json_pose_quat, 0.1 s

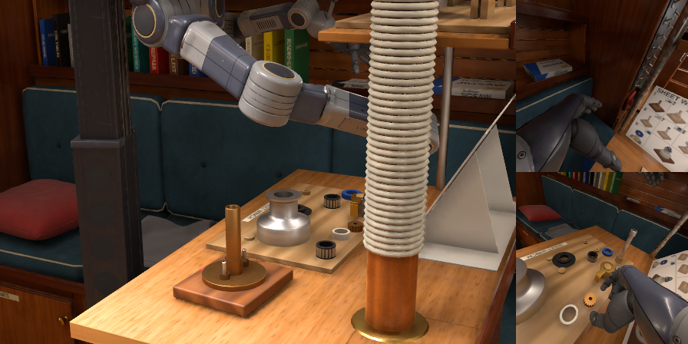R 484 -177 931, -37 2 -93, 5 100 0, 28, tips 15 17 124, 15 77 125, 7 43 74, -10 40 66, -21 39 60. L 525 250 1154, 41 -58 -71, -82 -57 0, 96, tips 15 12 123, 21 -106 124, 4 -106 125, -13 -107 122, -28 -104 102. Base. Camera 376 -1602 1440, -8 95 -29, 100 8 -1
{"right": {"position": [0.484, -0.177, 0.931], "rotation": [0.191, -0.025, -0.981, -0.003], "gripper": 0.028, "thumb": [0.015, 0.017, 0.124], "index": [0.015, 0.077, 0.125], "middle": [0.007, 0.043, 0.074], "ring": [-0.010, 0.040, 0.066], "little": [-0.021, 0.039, 0.060]}, "left": {"position": [0.525, 0.250, 1.154], "rotation": [0.177, 0.818, -0.428, 0.340], "gripper": 0.096, "thumb": [0.015, 0.012, 0.123], "index": [0.021, -0.106, 0.124], "middle": [0.004, -0.106, 0.125], "ring": [-0.013, -0.107, 0.122], "little": [-0.028, -0.104, 0.102]}, "base": [0.000, 0.000, 0.000]}

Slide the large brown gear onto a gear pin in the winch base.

{"right": {"position": [0.485, -0.166, 0.919], "rotation": [0.184, -0.050, -0.982, -0.009]}, "left": {"position": [0.525, 0.250, 1.155], "rotation": [0.177, 0.818, -0.428, 0.341]}}
